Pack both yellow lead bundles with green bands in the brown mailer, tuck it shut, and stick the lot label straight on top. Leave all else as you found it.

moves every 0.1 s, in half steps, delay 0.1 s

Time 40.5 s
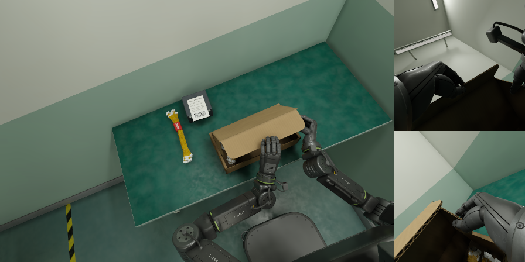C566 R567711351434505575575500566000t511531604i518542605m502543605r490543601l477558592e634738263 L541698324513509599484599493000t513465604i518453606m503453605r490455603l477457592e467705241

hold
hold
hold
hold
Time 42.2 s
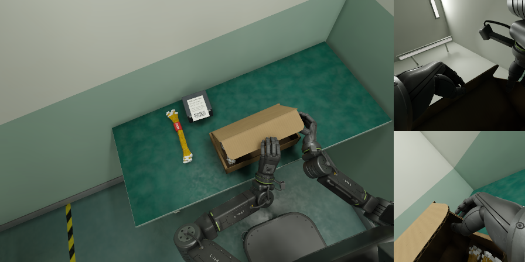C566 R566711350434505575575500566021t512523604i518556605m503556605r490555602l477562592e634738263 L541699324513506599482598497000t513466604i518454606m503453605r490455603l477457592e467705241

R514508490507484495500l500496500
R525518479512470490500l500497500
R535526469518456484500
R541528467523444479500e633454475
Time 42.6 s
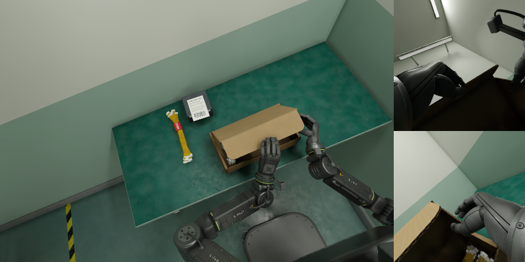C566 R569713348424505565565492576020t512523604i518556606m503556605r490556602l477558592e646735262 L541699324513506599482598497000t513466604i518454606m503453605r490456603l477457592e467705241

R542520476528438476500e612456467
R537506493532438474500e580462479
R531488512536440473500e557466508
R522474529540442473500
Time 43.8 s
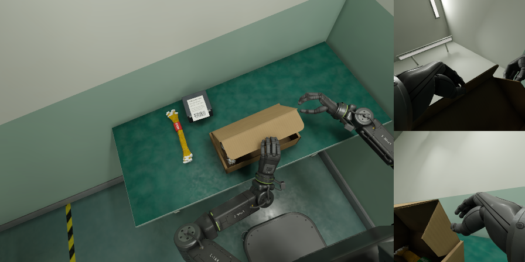C566 R572706363408540498467428562020t512523604i518556606m503556605r490556602l477558592e658718289 L541699324513506599482598496000t513466604i518454606m503453604r489455603l477457592e467705241

R443476559553470457500
R436488537551466457500
R427500514547462456500
R420510495545458456500
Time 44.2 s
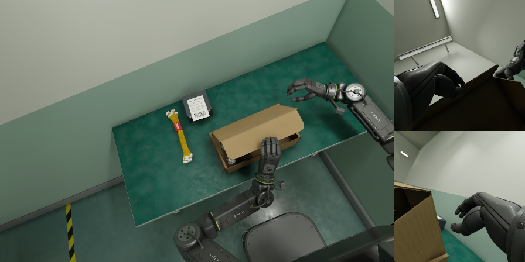C566 R562704370422562496440426531020t512523604i518556606m503556605r490556602l477558592e647709305 L541699324513506599482598496000t513466604i518454606m503453604r489456603l477457592e467705241

R416516482541456455500
R413518475541454455500 L500502502502500500500
R413520473541454455500 L499506504506500503500
R415520472538454457500 L499512506515498506500
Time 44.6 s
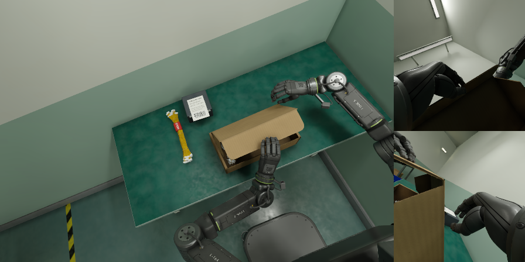C566 R548708367441581495419441496020t512523604i518556606m503556605r490556602l477558592e635700314 L541699324513505599482598498000t513466604i518454606m503453604r489456603l477457592e468705242

R415522472538454457500 L497520510523498509500
R428522469534460462500 L496526512531498512500e517506523
R446526466529468470500e445462516 L496528516534498515500e521510523
R470524467519480480500 L496528516532498517500e524518516
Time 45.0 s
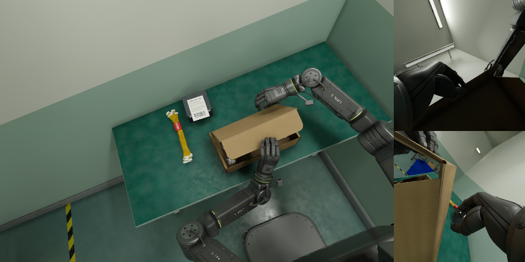C566 R537712363460591500413462468020t512523604i518556606m503556605r490556602l477558592e623693318 L541702325512492599477597510000t513466604i518454606m503453604r489455603l477457592e469707243

R488520472510488489500 L495526518526494518500e523522507
R499514480 L495524518516490518500
L495524520503484519500
L495520521495478518500
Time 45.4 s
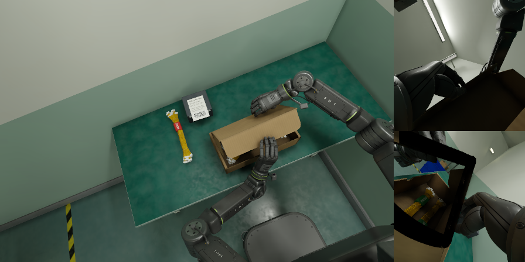C566 R535715359465594503414470460020t511523604i517555605m503556605r490556602l477558592e621691319 L540706328509480598465591522001t512467605i518454606m503453604r489455603l477457592e473710245

L495516523492476517500
Rt502500501 L495512521490478513500m501500500r500501499
L495510518493482509500
Rt503500501 L498506514493486505500
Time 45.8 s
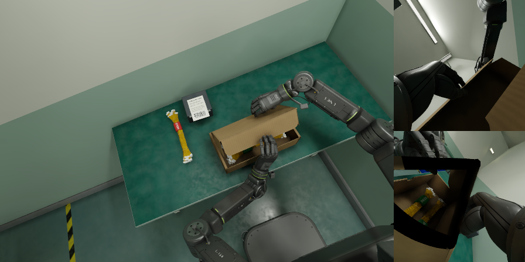C566 R535715359465594503414470460020t511523605i516555605m503556605r490556602l477558592e621691319 L539708330499484599456589514006t513471606i518453606m504452604r489456602l477457592e474711244

Rt503500500 Lm500501500r500499500
Rt504500500 Li499507497r500501500
Ri502501500 L499500506
hold
Rt505500500i503501500 Lt501486495i499506498m500502499
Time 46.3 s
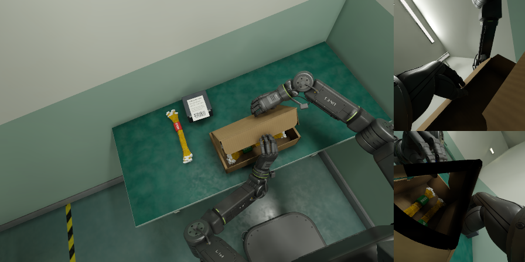C566 R535715360465594503414470460020t511523604i517556605m503556605r490556602l477558592e621691319 L539709331496485599455588511007t513472606i517453605m503452605r489456602l477457592e475712244

Lm500502500
R503506494i503500500 L497502506t500494498i500499500m500496501r500494501l499494502
R503506496 L495506505t500508500i500487501m500490501r499483501l498483502
Rt505500500 L495508503492500497500t499518499i500484500m500480500r500479500l500475500
R501506494t505499500 L496506501485502494500t499521499i500480499m500483500r501484500l501480499
R501506492 L497506495475506490500t500514499i500483498m500486499r501490499
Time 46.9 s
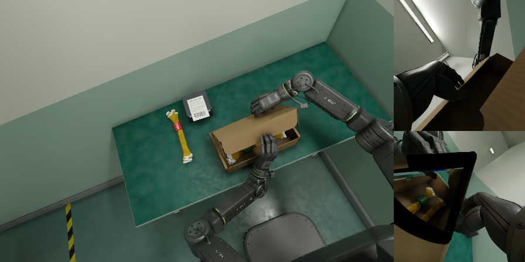C566 R535715360465594503414469460020t513524604i518557605m503556605r490556602l477558592e621691319 L538710331496487599455589510030t513481605i517440606m503438605r489439603l475437593e474712244

R501506490 L497506493466508485500i500488499m500495500r501493499l501494499
R501506490t502500500i501500500m500501500 L497508490462508482500i500493499
R500506488t501505499i499498500m500499500 L498508486458508482500i500499500r500497500
R500506488t501509498i499497499 L500510484458508482500i500504501
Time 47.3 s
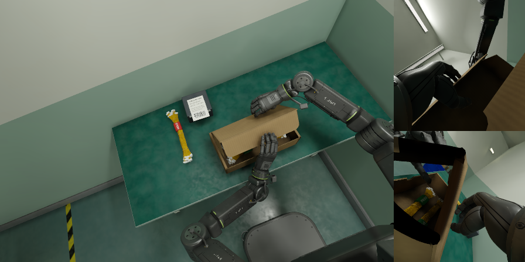C566 R534715359466594503414470460021t512523604i518556605m503556605r490556602l477558592e621691319 L538712330500505600463593495053t513491604i517425604m504427605r490430602l477429592e471711240

R498506486m500498500 L501512482456510482500i500505501m500505500
R498506488t502507499i501498500 L501516482456510480500i500504501m500506500e478482483
R498506488t501503500 L501516482456510480500m500507500
R500506488t501500500m500499500 L501518480456510480500i500501500m500507500r499503500
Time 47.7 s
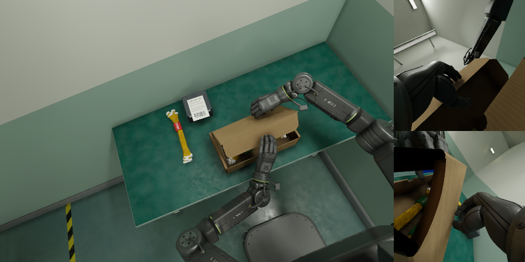C566 R534716358466594503414470460009t512531603i517552604m503554605r490556602l477558592e622692319 L539714327507529596471592475050t513491604i517429605m504428605r490427602l477428592e467709236

R500506486t500497501 L501518480458510482500
R498506486t500496501i501502501m500501500 L501518480460508482500m500501500r499506501
R498506488t500495501m500501500 L501518482462508484500m500498500r499508501
R497506490i500503501 L500518484468506485500m500497500r498509501
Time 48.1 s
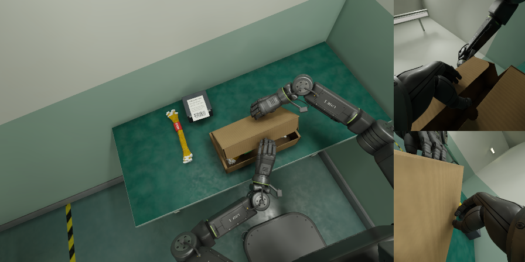C566 R534716356466594503414470460011t512529603i517551604m503554605r490556602l477558592e622693319 L540717323516548586479587456047t513491604i517430605m504433605r490425602l477428592e464706234

R499508490t501496501 L500516488473506488500r498508500
L499512492481504491500r498506500
R499506492i500502500 L499510496487502494500
hold
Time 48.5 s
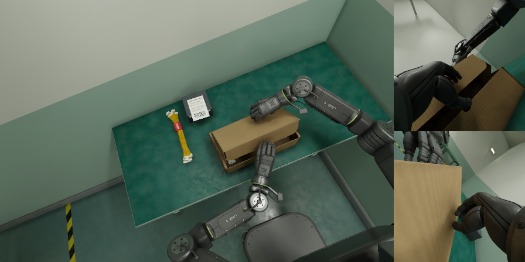C566 R534717355466594503414470460014t510527603i517553605m503555605r490556602l477558592e623693318 L540720320522558578482581444048t513491604i517430605m504431605r489433602l477428592e463704233

Rt503497501 Lr499500500
Rt503496501i500502501m500501501 Lr500499500
Rt504496501 Lr500498500
Rt505495501m500501500 Lr500497500
Lr500496500l499502500
R500506498t506494502 L500504502
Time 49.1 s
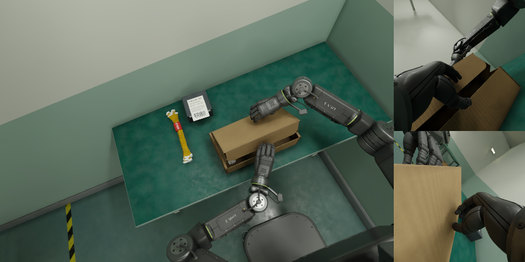C566 R533717355466594503414470459018t510526603i517556606m503556605r490556602l477558592e623693318 L540721320523560577483580443048t513491604i517430605m504431605r489433602l478427591e463704233

R501506496 L500508500r500495501l498502500
R501510494t507494502 L502518498r500495501e502502502
R501514490t507493501 L503528494r500495501
R504516484t508493501 L503538494r500495501l498501501
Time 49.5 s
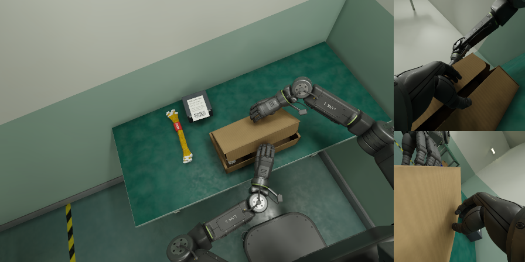C566 R533717354466594503414470459019t510524604i517556606m503556605r490556602l477558592e623694318 L540723319523559577483580443048t513491604i517430605m504431605r490431602l477429591e463704233

R505516480t509494501 L503544494
R508514475t510494501 L503540496r499496500
R510510471 L503532496l498500500
R513508467t512496501 L503514492l497498500
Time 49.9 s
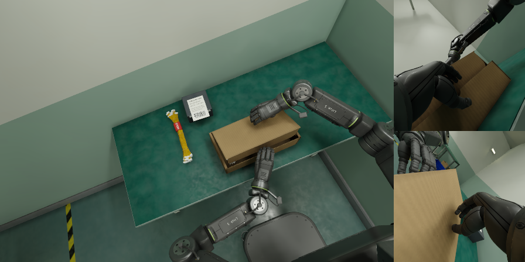C566 R534719352466594504414470459021t509522604i517556606m503556605r490556602l477558592e625695318 L541729318523560577483580443048t513491604i517430605m504431605r490429603l478431592e464707231

R513506465t513496501 L507496483498502500500
R513506465t514497501 L506466473497506495500l497496499
R513504465t515497501 L503432464495512493500e467458489
R510506469t516498501 L490404472493518489500l498496499e453432489
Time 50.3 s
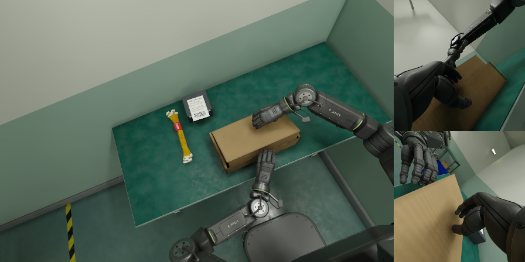C566 R536719347466594504414470459022t514521605i517556606m503556605r490556602l477558592e630697316 L542726314526560575483580442048t513491604i517430605m504431605r489427603l475429592e463706229

R510504475 L469388488490522484500r500502500l501499500e446412484
R507506479 L447390515490524482500e447404478
R506506483t506499500 L424398538489524480500l502501500
R506506483t504499500 L406416551491520480500l501501500
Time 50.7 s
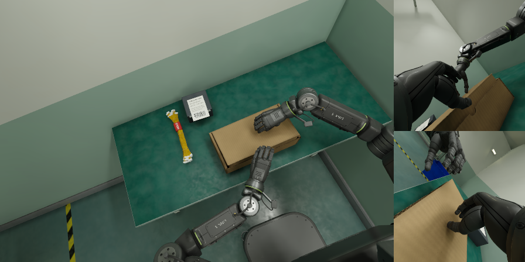C566 R537719343466594503414470459022t521521605i517556606m503556605r490556602l477558592e633698315 L535708315541561568482578440048t513491604i517430605m504431605r489429603l477427592e454691226

R506508485t502499500 L391434559491516480500
R506508485t501499500 L380456560492510483500
R506508489t500499501 L372474559492506483500
R505508491t499499501 L369492554494500485500
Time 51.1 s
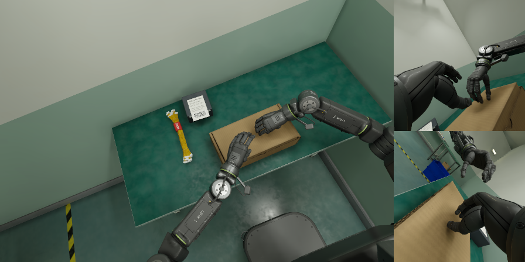C566 R538720341466594503414470459021t520522605i517556606m503556605r490556602l477558592e634699315 L516699325552560561486576437048t513491604i517430605m504431605r489429603l477428592e451687220

R505510493t498499501 L368506550496496487500
R503510490t498499500 L368518546498492488500
R503508492t497499500 L371530542498488488500
R503508492t496499499 L375544543500482488500
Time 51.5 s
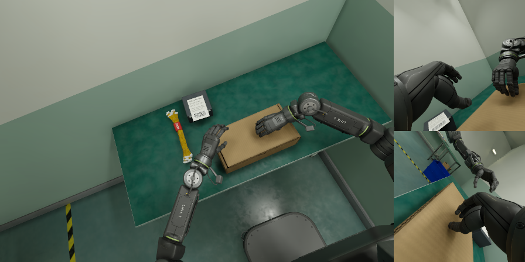C566 R538722340466594503414470459021t516522605i517556606m503556605r490556602l477558592e635699314 L494701333555557561493576435048t513491604i517430605m504431605r489429603l477428592e454695219

Rt496500499 L383560544501476490500
R503506496 L400576548503470490500
Rt497500500 L423590558505466493500
L454598566507464495500
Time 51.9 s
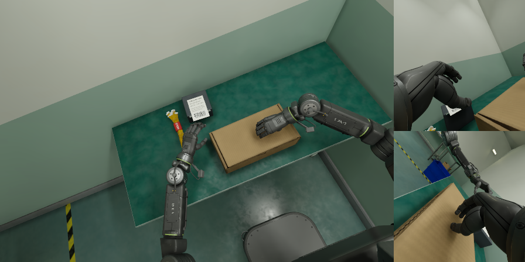C566 R538722339466594503414470459020t512523604i517556606m503556605r490556602l477558592e636700314 L475712341549553569508577436048t513491604i517430605m504431605r489429603l477428592e460705223

L485598577507466497500
L507584576507470497500
Rt500498501 L517560565504478499500
L518536545502486500500
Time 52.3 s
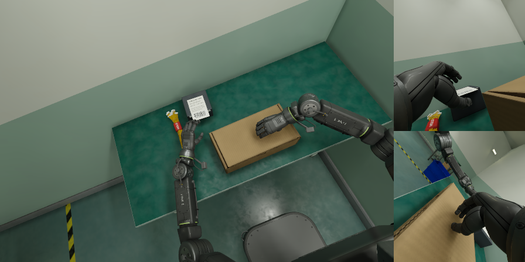C566 R538722339466594503414470459019t512524604i517556606m503556605r490556602l477558592e636700314 L473726354539549578520578441048t513491604i517430605m504431605r489429603l477428592e474717234

hold
L507504509
hold
Rt501497500
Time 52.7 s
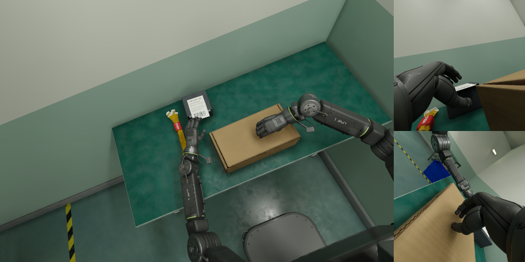C566 R538722339466594503414470459019t512524604i517556606m503556605r490556602l477558592e636700314 L474729357536549580522579442048t513491604i517430605m504431605r489429603l477428592e477718237

hold
Rt501496500
Rt501496501 L502498498
R500502498 L502498502t500495500i500505500m500505500r500505500l500506500
R502506498 L501498508
R502512498t502496501 L499500520t500495500i500505500m500505500r500505500l500505500
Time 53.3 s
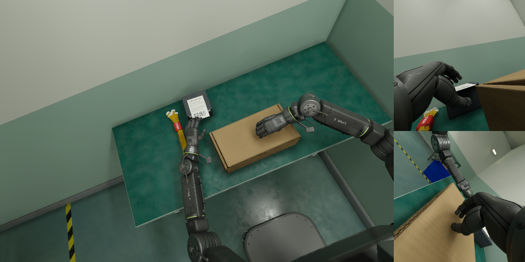C566 R538722339466594503414470459020t512524604i517556606m503556605r490556602l477558592e636700314 L474729357536549580522579442042t513488604i517434605m504434605r489433603l477433592e477718238

R502518498 L495502532t500496500i500505500m500505500r500505500l500505500
R502518498 L494504540t500496500i500505500m500505500r500506500l500505500
R502516498 L494502542t500496500i500505500m500505500r500506500l500505500
Rt502495501 L497502536t499496500i500505500m500505500r500506500l500505500
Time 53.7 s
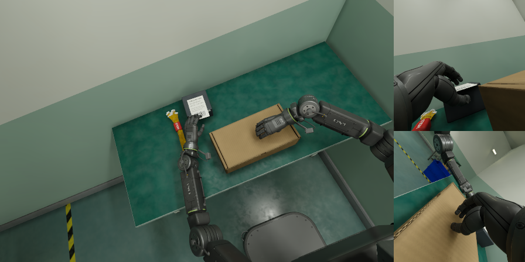C566 R538725339466594503414470459020t512524604i517556606m503556605r490556602l477558592e636701313 L473729363536549579521579442032t513484604i517439605m504440605r489439603l477438592e480716245

L498500526t499496500i500505500m500505500r500506500l500505500
R500500500 L498500516t500496500i500505500m500505500r500506500l500505500
R500490502 Lt500496500i500505500m500505500r500506500l500505500
R499478504t503494501 Lt500495500i500505500m500505500r500506500l500505500
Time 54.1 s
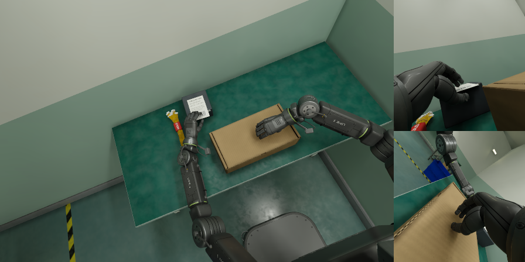C566 R538725339466594503414470459019t512524604i517556606m503556605r490556602l477558592e636701313 L473730367536549579521579442022t513480604i517445605m504445605r489445603l477443592e481714249

R499466504t502495501 Lt500495500i500505500m500505500r500501499l500505500
R499464504t500501500 Lt500495500i500505500m500505500l500505500
R497470504t498503499 Lt500495500i500505500m500506500l500505500
R498480502t498504499 Lt500495500i500505500m500506500l500502500
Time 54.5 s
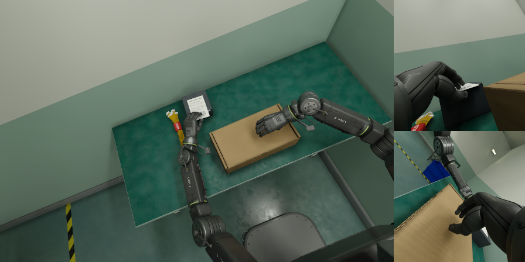C566 R538720340466594503414470460023t514520605i517556606m503556605r490556602l477558592e635699315 L473729367536549580521579442010t513474605i517451605m504451606r489447602l477449592e481714250

Lt500495500i500505500m500500499l500499500
Lt500494500i500506500
Lt500495498i500502499m500504498l500501500
Lt500491497i500503498m500507498l499501500
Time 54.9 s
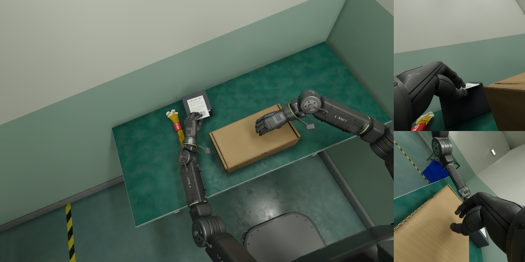C566 R538718341466594503414470460021t513523604i517556606m503556605r490556602l477558592e635698315 L473730367536549580521579442005t513471605i517457605m504450606r489447602l477449592e481714250

Lt501490496i500502498
Lt501489496i500503498l500501500
Lt501490496m500507497
Lt501489496i500504498m500508497r501501500l500502499
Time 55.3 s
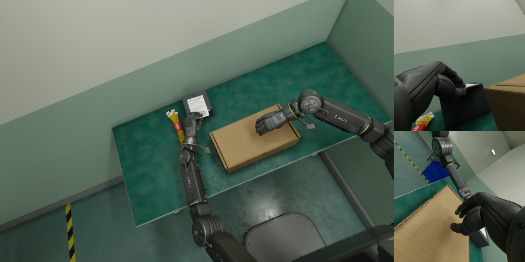C566 R538719341466594503414470460021t513523604i517556606m503556605r490556602l477558592e635698315 L473729367536549580521579442001t513468604i517458604m503451606r489447602l477449592e481714250

Lt501489496m500509497
hold
Lr500501500l500501500
hold
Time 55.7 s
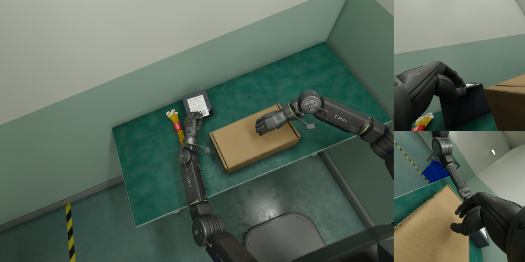C566 R538719341466594503414470460021t513523604i517556606m503556605r490556602l477558592e635698315 L473729368536549580521579442000t513467603i518458604m503450607r490447602l477449592e482714250

Lm501510495
hold
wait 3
R500498498t500503500i500494499m500497500r500496500l500496500 L499498494
R502496500t500504500i500493499m500496500r500495500l500495500 L499494494
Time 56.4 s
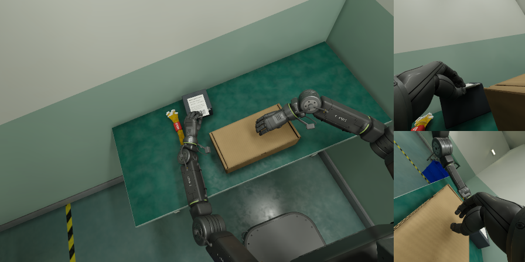C566 R538719341466594503414470460020t513523604i517556606m503556605r490556602l477558592e635698315 L473729368536549580521579442000t512466603i518458604m503450607r490447602l477448592e482714250

R501496504498502500500t500504500m500496500r500495500l500495500 L499486494
R501494506498504500500t500504500i500496500m500495500r500495500l500494500 L499476496t503491496i499505498r500502499l500502499
R503494510496506499500t500504500i500496500m500495500r500495500l500494500 L498468498
R502492512496506499500t500504500m500495500r500495500l500494500 L498460500502500500500i499506498m500507498r500501500l500501500
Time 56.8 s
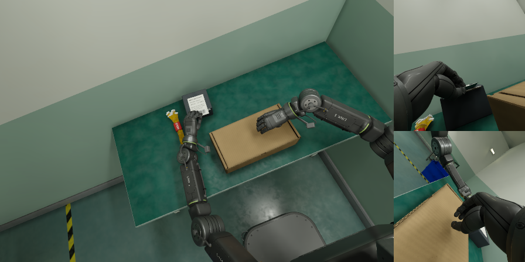C566 R538718342466594502413469462008t513528604i517548605m503550605r490548602l476550592e635698315 L472726368536549580521579442000t513465603i518457604m504455605r490449601l477450591e480713250

R504494515496508499500t500504500i500496500m500495500r500494500l501494500 L499456506t502496499i499505499m500502500r500499500l500499500e495490507
R504494517496508499500t500504500i500496500m500495500 L499452510504500501500i500505498
R504494515496508499500t500504500i500496500m500495500 L496446512508500501500
R504492515494506499500t500504500 L498442514510500503500t501493498i500505498
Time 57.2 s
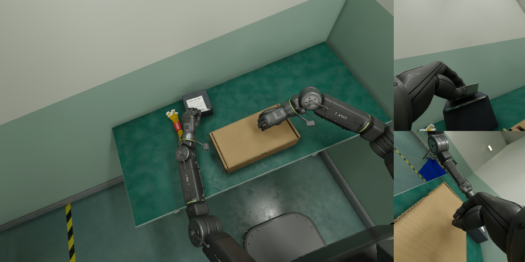C566 R538717345466594501411469466000t513532604i517544605m503544605r490543603l477545592e634697316 L472720369536548580521579443000t514467603i517457604m504456605r490448601l477450591e479711250

R504494515494506499500i500499500m500499500 L503444510512498504500
R504494515494506499500t500506498i500496499m500499499 L512446504514498504500
R504494515496508499500t501511496i500493498m500497499 L532452488514498504500
R504494515496508499500t502515494i499490496m501496498 L555460469512498504500
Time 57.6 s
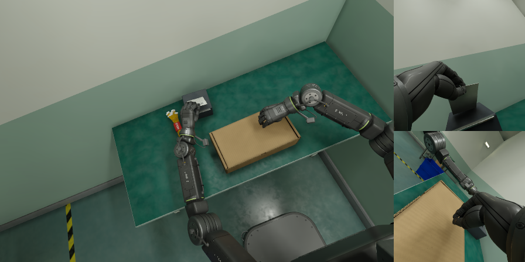C566 R539716348467594499410468471000t513536604i518543606m503542605r490542602l477544592e634696316 L473710371534542584520584450000t514466603i518457605m504456605r490448601l477449591e478710251

R504492515496508499500t501506498i500495498m500498499 L582468449512496504500i499506497m500502499l500499500
R502492514496506499500t501503499i500496499m500499500 L600476434512496502500t501492497i499507497
R502492514496506499500 L612482425512496502500t501491497i499508497m500503499
R504494515496506499500t500502499i499497499 L614488423510496501500t502489496
